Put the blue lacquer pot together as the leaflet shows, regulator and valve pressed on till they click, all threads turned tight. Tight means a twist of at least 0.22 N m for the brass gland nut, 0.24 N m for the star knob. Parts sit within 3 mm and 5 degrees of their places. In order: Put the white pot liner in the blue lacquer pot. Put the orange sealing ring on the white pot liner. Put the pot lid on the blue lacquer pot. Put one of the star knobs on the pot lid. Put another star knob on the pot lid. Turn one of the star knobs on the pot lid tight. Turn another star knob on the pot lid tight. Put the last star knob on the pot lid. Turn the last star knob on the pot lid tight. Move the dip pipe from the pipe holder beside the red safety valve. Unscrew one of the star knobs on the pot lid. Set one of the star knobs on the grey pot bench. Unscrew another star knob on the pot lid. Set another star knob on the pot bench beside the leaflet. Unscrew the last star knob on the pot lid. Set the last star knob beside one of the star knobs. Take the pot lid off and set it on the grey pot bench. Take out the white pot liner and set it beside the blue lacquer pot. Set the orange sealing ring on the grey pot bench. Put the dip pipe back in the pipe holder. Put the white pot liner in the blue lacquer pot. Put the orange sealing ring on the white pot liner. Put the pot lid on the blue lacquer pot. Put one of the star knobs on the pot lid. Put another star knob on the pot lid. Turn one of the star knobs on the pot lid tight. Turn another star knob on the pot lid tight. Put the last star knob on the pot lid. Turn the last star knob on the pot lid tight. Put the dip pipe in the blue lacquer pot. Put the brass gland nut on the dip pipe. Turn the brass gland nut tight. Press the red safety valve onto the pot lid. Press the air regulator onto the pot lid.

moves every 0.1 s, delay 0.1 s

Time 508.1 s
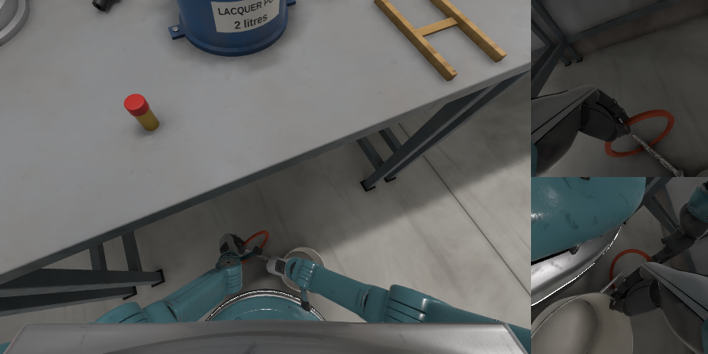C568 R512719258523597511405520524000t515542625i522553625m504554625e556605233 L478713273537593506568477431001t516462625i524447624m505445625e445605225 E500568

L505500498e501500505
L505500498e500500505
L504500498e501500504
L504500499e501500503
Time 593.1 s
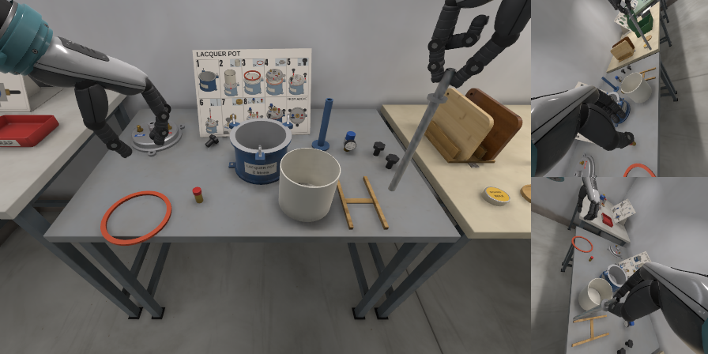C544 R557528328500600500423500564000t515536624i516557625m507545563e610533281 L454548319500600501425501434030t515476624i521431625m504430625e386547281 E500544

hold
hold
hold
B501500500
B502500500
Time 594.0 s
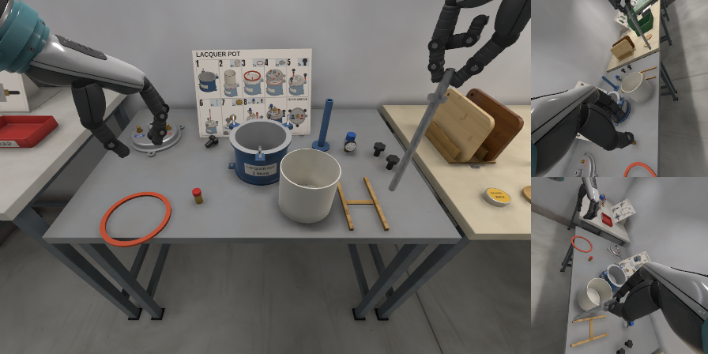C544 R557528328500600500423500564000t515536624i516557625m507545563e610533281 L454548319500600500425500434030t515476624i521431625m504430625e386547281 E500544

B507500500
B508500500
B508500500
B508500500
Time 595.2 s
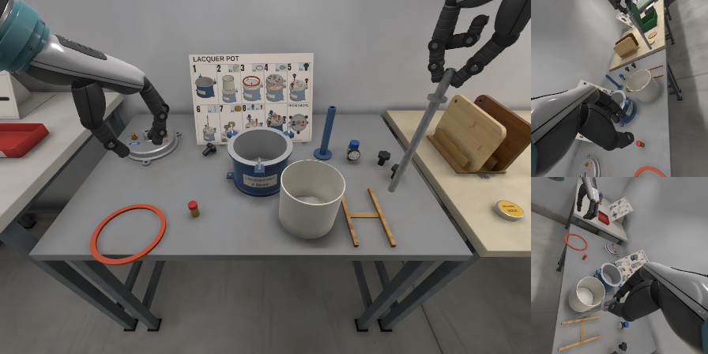C544 R557528328500600500423500564000t515536624i516557625m507545563e610533282 L454548319500600500425500434030t515476624i521431625m504430625e386547282 E500544

B515499500
B515499500
B515500500
B516500500
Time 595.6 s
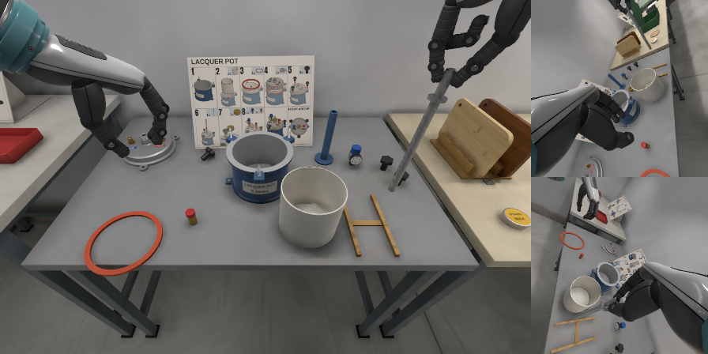C544 R557528328500600500423500564000t515536624i516557625m507545563e610533282 L454548319500600500425500434030t515476624i521431625m504430625e385547282 E500544

B516500500
B517500500
B517500500
B517499500
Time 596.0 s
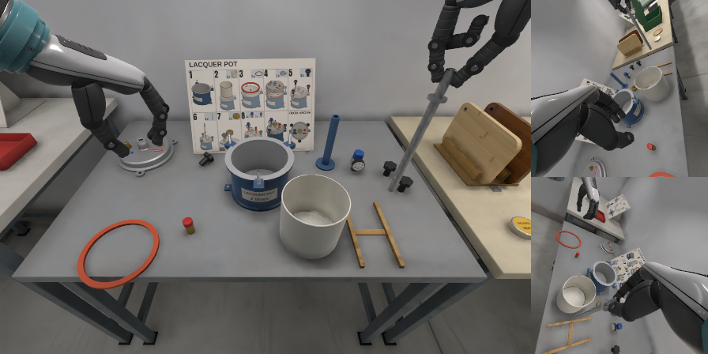C544 R557528328500600500423500564000t515536624i516557625m507545563e610533282 L454548319500600500425500434030t515476624i521431625m504430625e386547282 E500544

B517499500
B517500500
B517500500
B517500500
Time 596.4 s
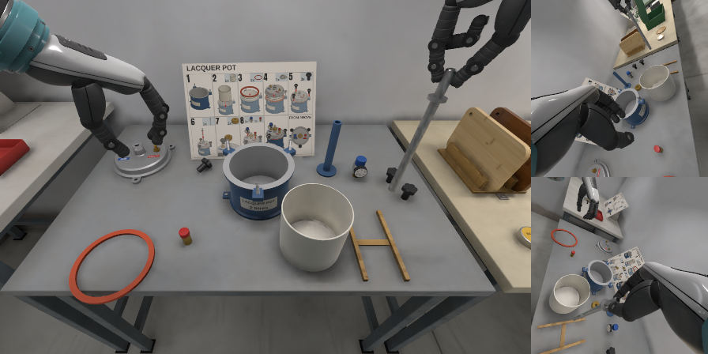C544 R557528328500600500423500564000t515536624i516557625m507545563e610533282 L454548319500600500425500434030t515476624i521431625m504430625e385547282 E500544

B517500500
B517500500
L500500500 B517499500
B517499501
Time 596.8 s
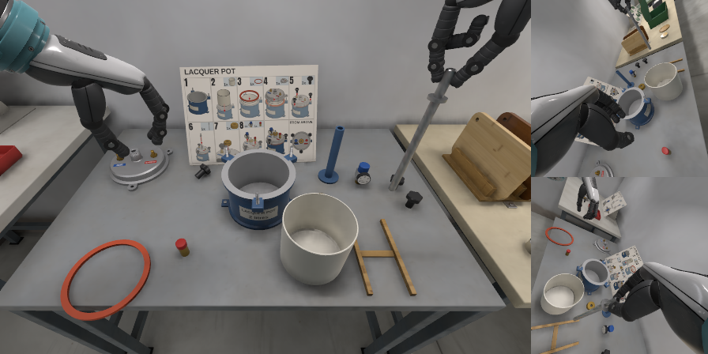C544 R557528328501600500423500564000t515536624i516557625m507545563e610533281 L454548319500600500425500434030t515476624i521431625m504430625e386547281 E500544

B517500500
B517500500
B516500500
B515500500
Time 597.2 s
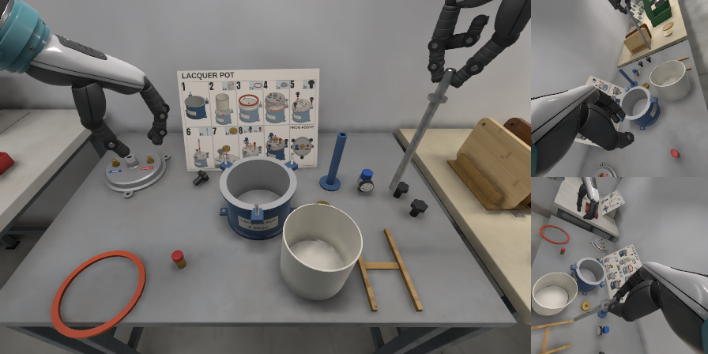C544 R557528328500600500423500564000t515536624i516557625m507545563e610533282 L454548319500600500425500434030t515476624i521431625m504430625e386547282 E500544

B515500500
B515499500
B514499500
B513500500
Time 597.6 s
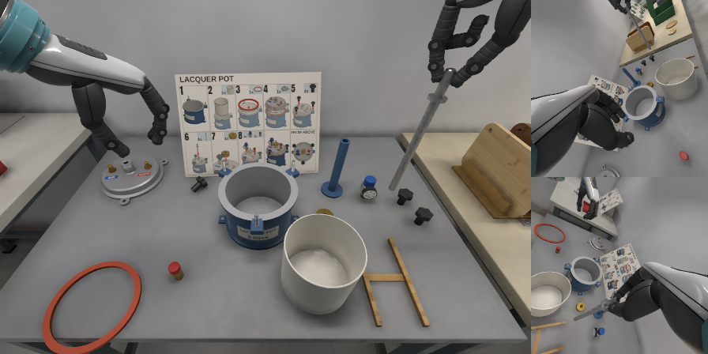C544 R557528328500600500423500564000t515536624i516557625m507545563e610533282 L454548319500600500425500434030t515476624i521431625m504430625e386547282 E500544

B513500500
B512500500
B511500500
B511500500
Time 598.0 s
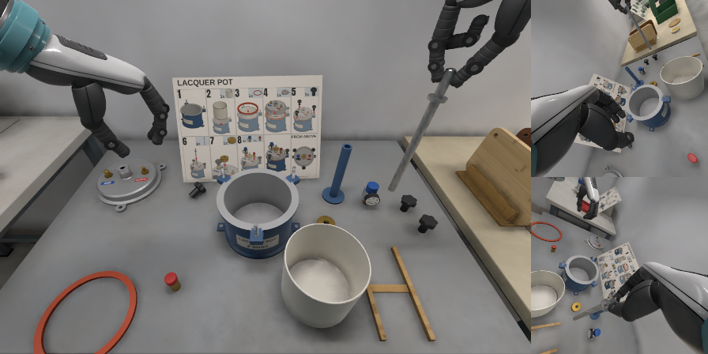C544 R557528328500600500423500564000t515536624i516557625m507545563e610533281 L454548319500600500425500434030t515476624i521431625m504430625e386547282 E500544

B511500500
B510500500
B508499500
B507499500
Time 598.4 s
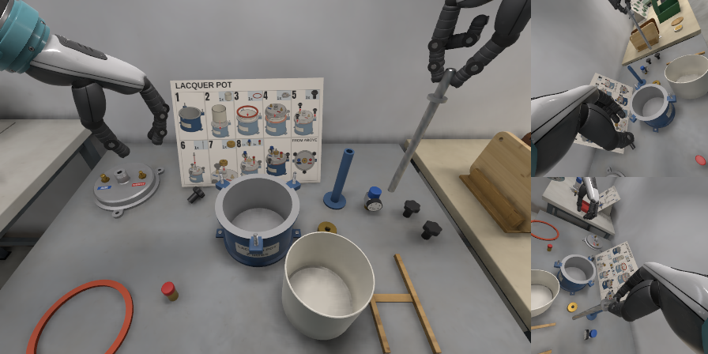C544 R557528328500600500423501564000t515536624i516557625m507545563e610533281 L454548319500600500425500434030t515476624i521431625m504430625e386547281 E500544

B507500500
B506500500
B505500500
B504500500
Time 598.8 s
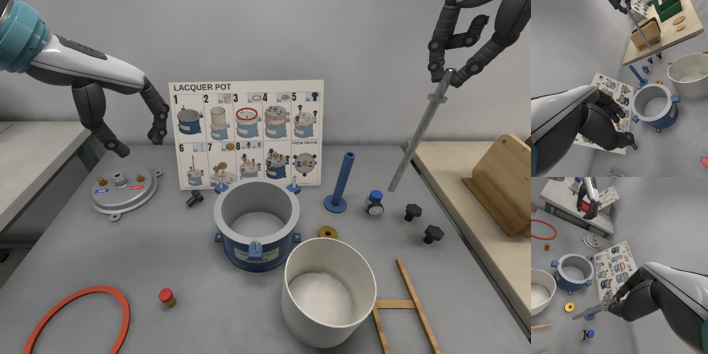C544 R557528328500600500423501564000t515536624i516557625m507545563e610533281 L454548319500600500425500434030t515476624i521431625m504430625e386547281 E500544

B504500500
hold
B502500500
hold
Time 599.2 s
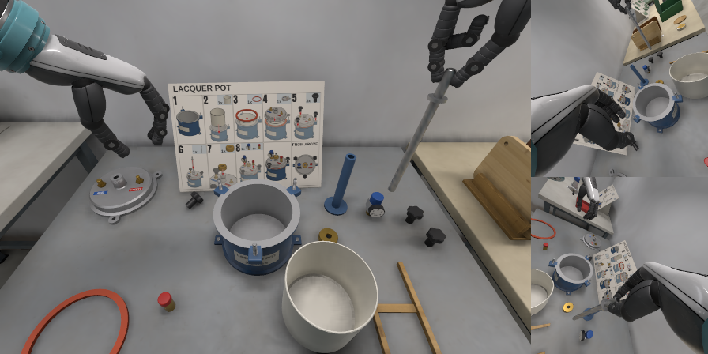C544 R557528328500600500423501564000t515536624i516557625m507545563e610533281 L454548319500600500425500434030t515476624i521431625m504430625e386547281 E500544

hold
hold
hold
R499500505
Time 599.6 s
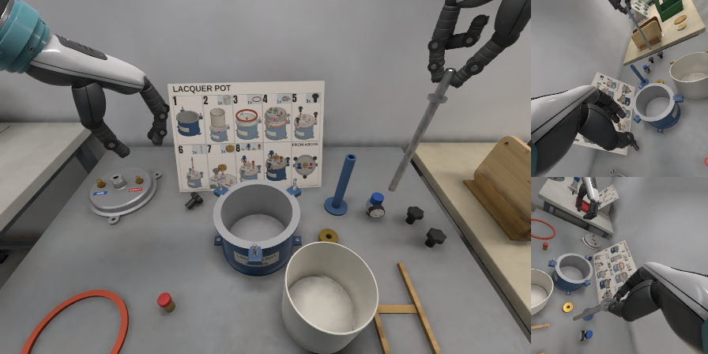C544 R557528328500600500423500564000t515536624i516557625m507545563e610533281 L454548319500600500425500434030t515476624i521431625m504430625e386547281 E500544

R497501511500501500500
R495501517
R493501521501502500500
R492501527501503500500
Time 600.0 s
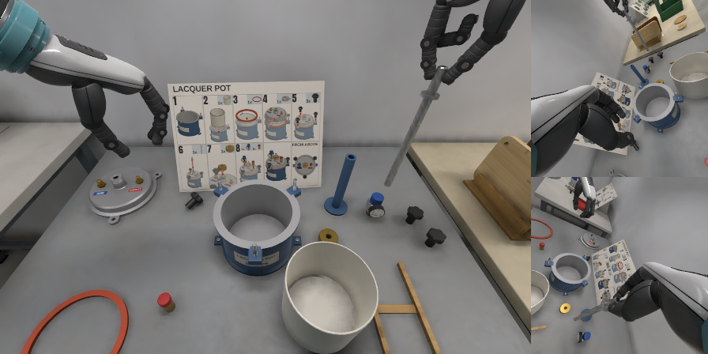C544 R555529333500600500424500565000t515536624i516557625m507545563e606532284 L454548319500600500425500434030t515476624i521431625m504430625e386547281 E500544

R491502532501503500500
R490502534501503500500
R490503534501503500500
R491502531502503500500
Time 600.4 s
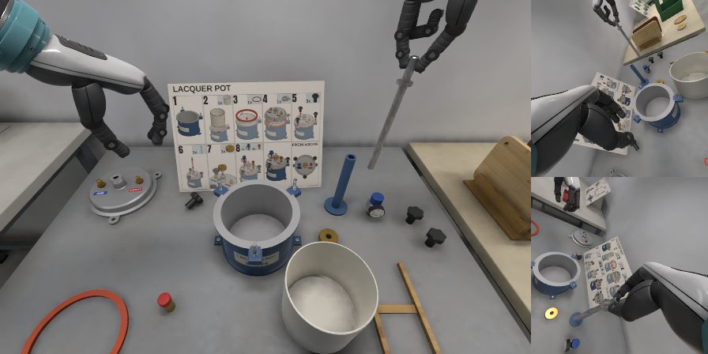C544 R551530348500600500427500568000t515536624i516557625m507545563e598530290 L454548319500600500425500434030t515476624i521431625m504430625e386547281 E500544

R492502526502503499500
R494503520
R496505514501501500500
R498507508
